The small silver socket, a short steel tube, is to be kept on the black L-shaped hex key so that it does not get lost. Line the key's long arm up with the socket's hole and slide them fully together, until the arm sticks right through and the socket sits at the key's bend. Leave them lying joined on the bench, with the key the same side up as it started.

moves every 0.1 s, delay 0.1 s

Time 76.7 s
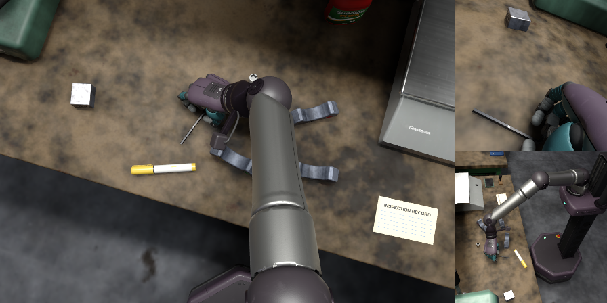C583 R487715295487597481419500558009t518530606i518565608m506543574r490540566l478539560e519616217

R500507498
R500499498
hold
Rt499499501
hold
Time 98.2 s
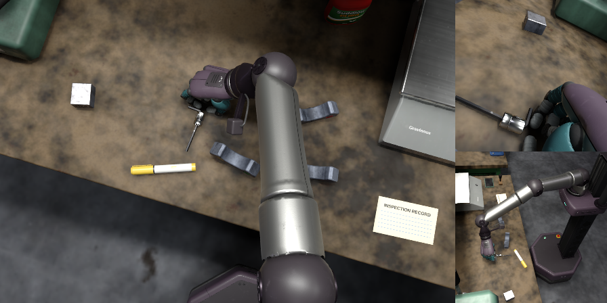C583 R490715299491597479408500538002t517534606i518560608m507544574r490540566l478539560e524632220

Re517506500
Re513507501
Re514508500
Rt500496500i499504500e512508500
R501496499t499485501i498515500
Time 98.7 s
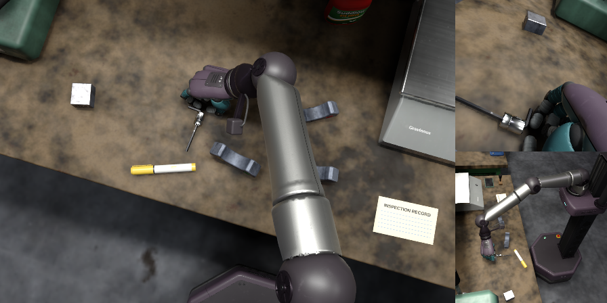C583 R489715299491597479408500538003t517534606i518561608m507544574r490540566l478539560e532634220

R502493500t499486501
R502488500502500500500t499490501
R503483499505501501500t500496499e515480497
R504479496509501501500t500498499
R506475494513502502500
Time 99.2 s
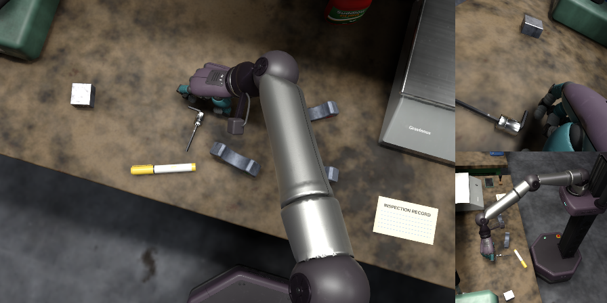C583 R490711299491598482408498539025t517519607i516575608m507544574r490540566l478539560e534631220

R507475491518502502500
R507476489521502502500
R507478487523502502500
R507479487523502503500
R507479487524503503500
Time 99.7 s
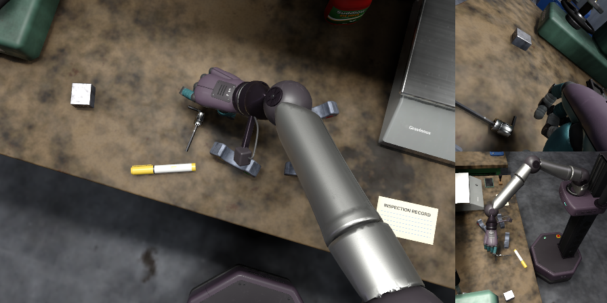C583 R493701296487598513409483539026t516519606i516575608m507544574r490540566l478539560e553610211

R507479487524503503500
R507479486524503503500
R507479487524502503500
R507480487524502502500
R507481488523502502500
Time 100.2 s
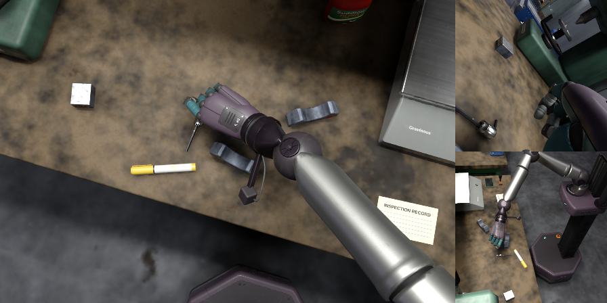C583 R495693293485589543412468534026t516519606i516575608m507544574r490540566l478539560e571610202

R506482489521502502500
R505484491518502503500
R504487493514502502500
R503491495511501502500
hold
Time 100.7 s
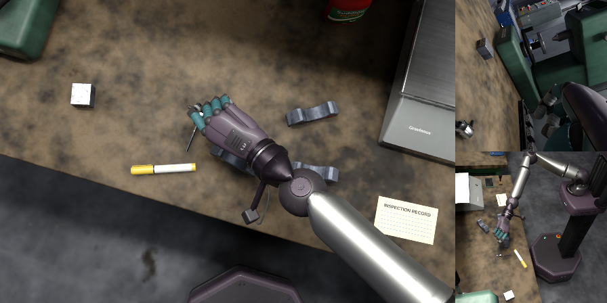C583 R497686290485574566414458527026t516519606i516575608m507544574r490540566l478539560e589627193

hold
R501498499
hold
hold
hold
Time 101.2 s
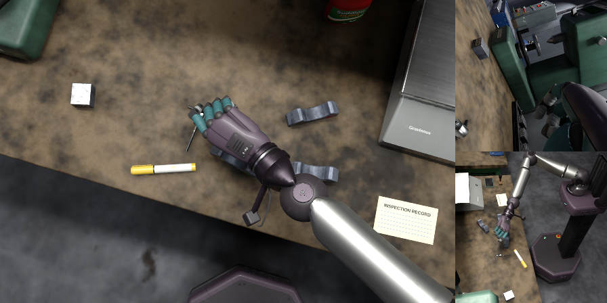C583 R498685290484571569414456525026t516519606i516575608m507544574r490540566l478539560e591632191

hold
hold
hold
hold
hold
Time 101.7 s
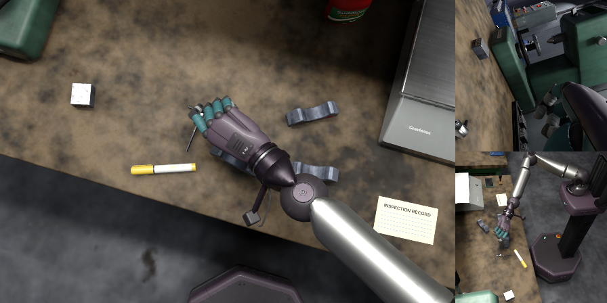C583 R498685290484571569414456525026t516519606i516575608m507544574r490540566l478539560e591632191

hold
hold
hold
hold
hold
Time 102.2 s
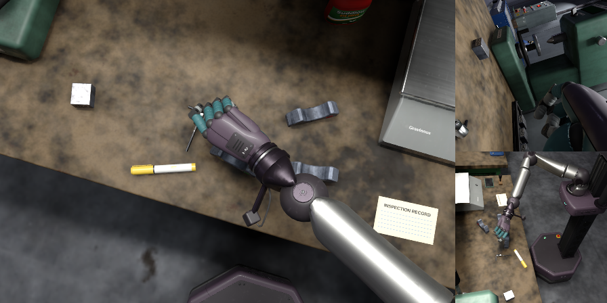C583 R498685290484571569414456525026t516519606i516575608m507544574r490540566l478539560e591632191

done
